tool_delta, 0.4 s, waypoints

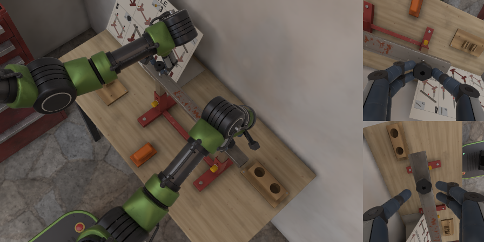R 180 957 384, 0 100 0, -83 0 -56, 44, tips 0 -31 146, 12 30 146, -12 30 147. L -32 957 628, 1 100 -1, -82 2 57, 26, tips 0 22 145, 12 -22 146, -12 -21 146. Base. Camera 1270, 4 91 42, 100 -4 0

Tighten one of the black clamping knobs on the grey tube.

R500499511500500500501t500500500i500501500m500500500 L499500511500500500484t500491498i500508497m500507498 B501500500
